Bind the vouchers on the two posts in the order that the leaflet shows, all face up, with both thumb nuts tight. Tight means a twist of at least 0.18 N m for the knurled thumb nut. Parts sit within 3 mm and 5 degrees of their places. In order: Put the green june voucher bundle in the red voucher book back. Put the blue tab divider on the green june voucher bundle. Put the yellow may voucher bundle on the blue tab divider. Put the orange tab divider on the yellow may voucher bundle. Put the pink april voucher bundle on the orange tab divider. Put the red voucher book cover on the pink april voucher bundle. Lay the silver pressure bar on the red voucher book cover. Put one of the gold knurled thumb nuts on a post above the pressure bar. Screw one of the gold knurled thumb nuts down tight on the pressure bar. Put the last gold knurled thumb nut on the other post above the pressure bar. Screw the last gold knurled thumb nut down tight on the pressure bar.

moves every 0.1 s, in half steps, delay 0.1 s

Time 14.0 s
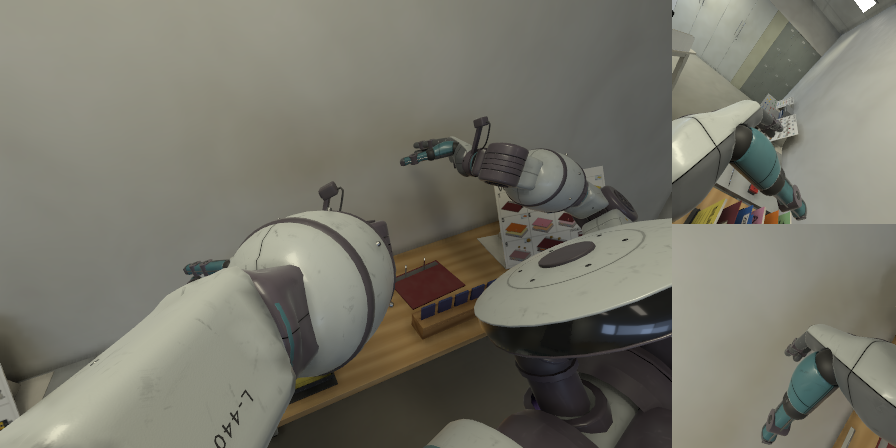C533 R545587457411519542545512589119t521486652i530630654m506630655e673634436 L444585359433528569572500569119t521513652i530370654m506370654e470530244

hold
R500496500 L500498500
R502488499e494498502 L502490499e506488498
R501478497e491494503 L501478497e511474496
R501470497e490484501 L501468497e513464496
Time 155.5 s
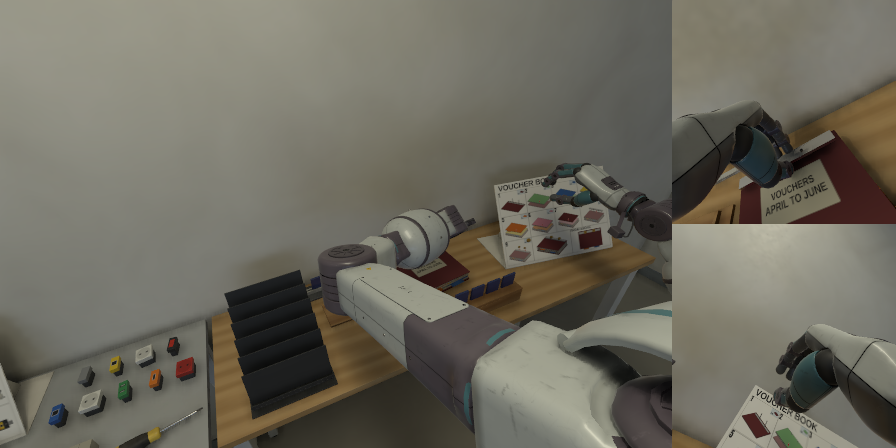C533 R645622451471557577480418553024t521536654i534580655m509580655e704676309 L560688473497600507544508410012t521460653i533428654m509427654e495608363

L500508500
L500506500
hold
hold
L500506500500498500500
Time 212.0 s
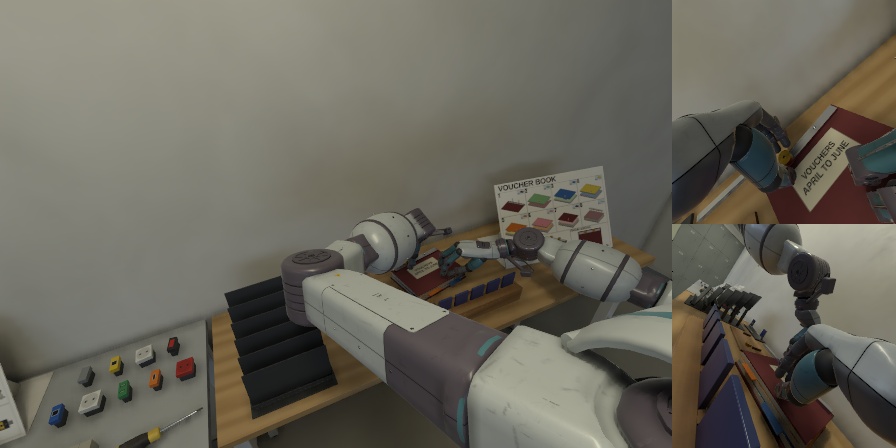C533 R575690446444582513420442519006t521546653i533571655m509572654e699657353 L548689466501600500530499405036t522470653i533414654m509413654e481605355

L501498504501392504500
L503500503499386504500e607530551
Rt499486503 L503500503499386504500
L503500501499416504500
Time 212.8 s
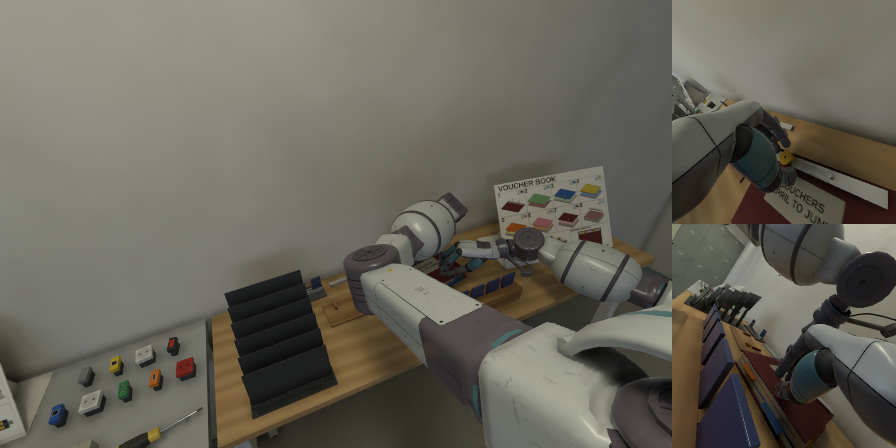C533 R575690446444582513420442519006t521546654i533571655m509572654e699657353 L548688467500600500596500473036t522470653i533414654m509414654e508613367

L499504504t500497500i500503500m500503500
L499508504t500496500i500504500m500504500
L501508502t500496500m500504500
L500506500t499496500i500504500m500504500
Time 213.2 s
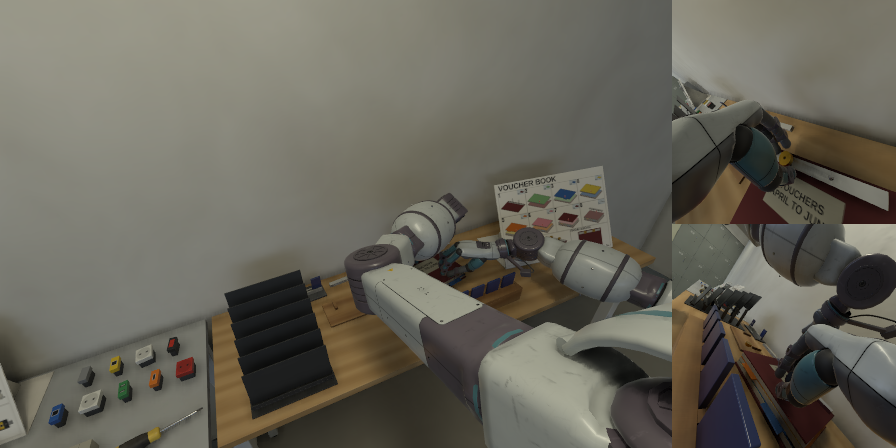C533 R575690447444582513420442519006t522545653i533571655m509572654e699657353 L548689467500600500596500473029t522467653i533417654m509417654e508614367

Lt499496500i500504500m500504500
Rt499486503 Lt500496500i500504500m500504500
Lt500496500i500504500m500504500
Lt500496500i500504500m500504500
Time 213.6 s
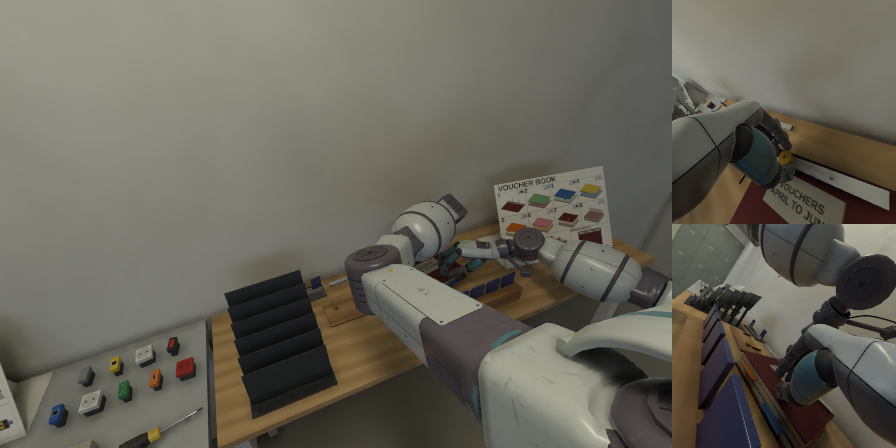C533 R575690447444582513421442519006t522545653i533571655m509572654e699657353 L548689467500600500596500473021t521463653i533421654m509422654e508614367

Lt500501500i500504500m500504500
Li500499500m500504500
Lt500498500i500501500m500500501
Lt501486497i499505499m500503499
Lt502476493i498512497m499509496
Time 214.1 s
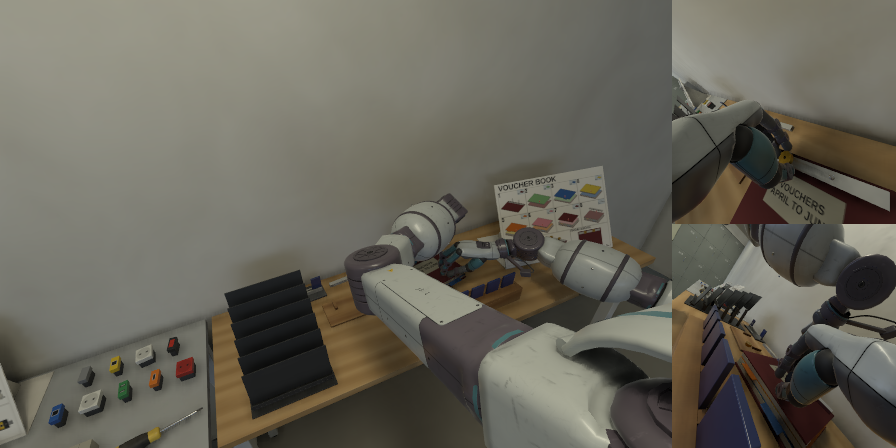C533 R575690446444582513420442519006t521545653i533571655m509572654e699657353 L548689467500600500596500473018t521462653i534423655m509425654e508614367

Lt503469488i498515494m499513493
Lt504471489i498515494
Lt504471489i498516494m499514494
hold
hold
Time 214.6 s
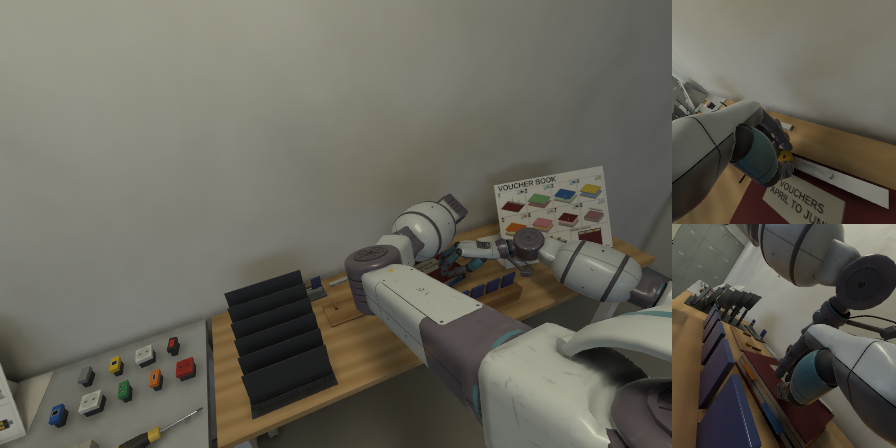C533 R575690446444582513421442519006t521545653i533571655m509572654e699657353 L548689467500600500596500473014t521459653i534424654m509426654e508614367

L499502503500534500500e461486490
L499504503500564500500
L496502501499548498500
L497502503499518498500
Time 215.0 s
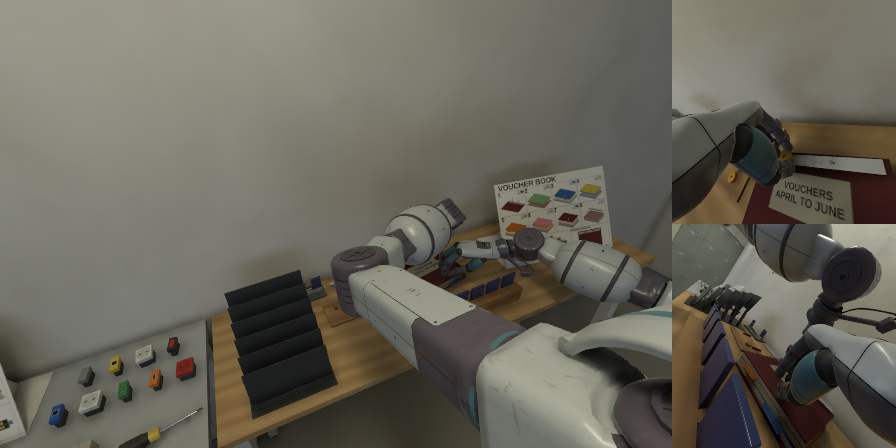C533 R575690446444582513421442519006t521545653i533571655m509572654e699657353 L548689466499600500585501447012t524459653i534425654m508428653e501612364

Lt499472489m500510495
hold
L499502504500506500500
L499504504499536498500e464486487
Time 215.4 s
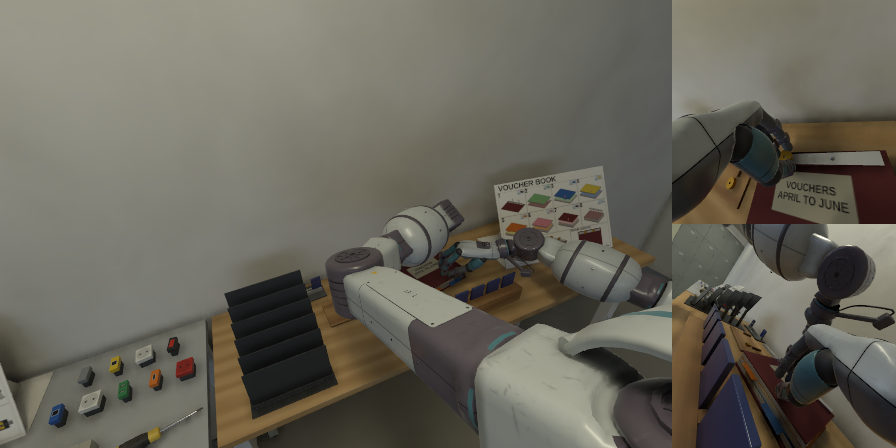C533 R575690446444582513421442519006t521545653i533571655m509572654e699657353 L548689466500600500582500443012t525459653i534425654m508428653e498611363

L499504504499564498500
L499502504499548498500t496472489m500509496
hold
Rt500487503 L502502506500504500500t491472489i497517494m500506497
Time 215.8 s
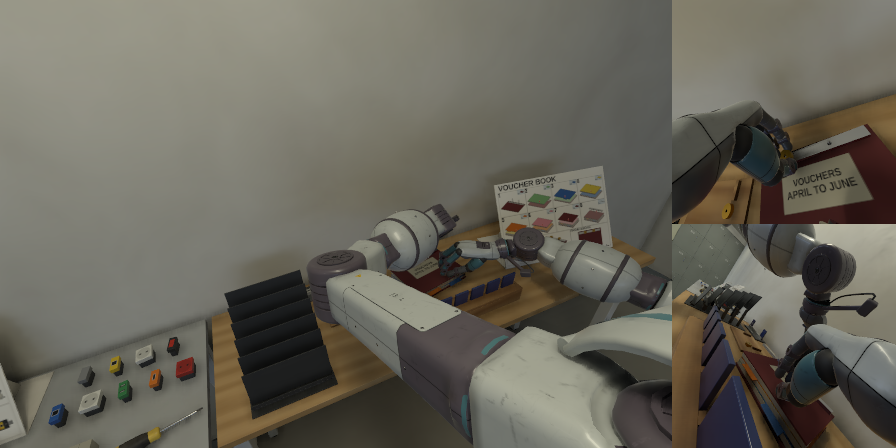C533 R575690446444582514420442519006t521545653i533571655m509572654e699657353 L547689466500600499562499422011t529458653i534424654m508431652e490609359

hold
L502502506500508500500
L502504506499536498500t490472489
L502504506499560498500e455482477
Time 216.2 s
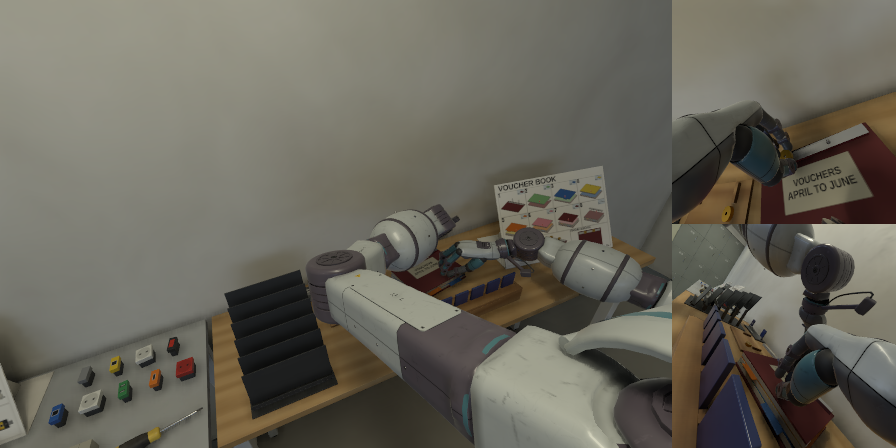C533 R575690446444582513421442519006t521546653i533571655m509572654e699657353 L547689466500600499553499415011t528458653i534424654m508430652e487608358

L501504504502546499500
Rt500486502 Lt489473489
L504504505
hold
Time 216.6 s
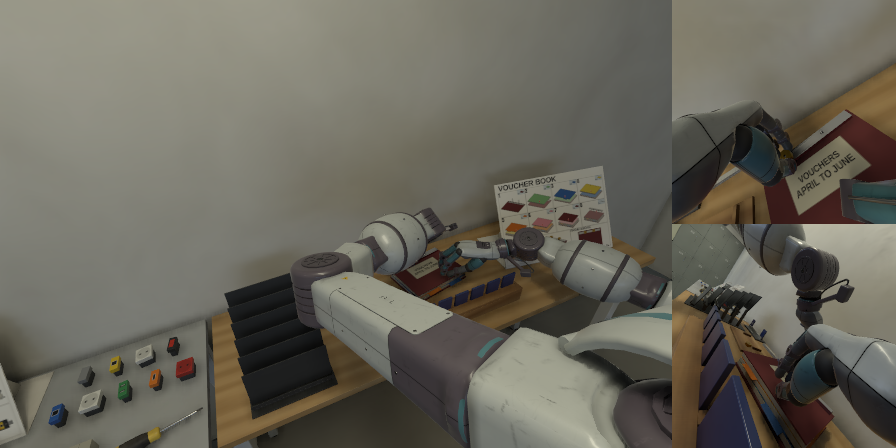C533 R575690446444582513420442519006t521546653i533571655m509572654e699657353 L547689466500600500536501407011t527458653i534424654m508430652e483606356

L504504505499508498500t488472489i497516495
L503504503497536499500
L503504503497560499500e470478485
L501504504499546498500
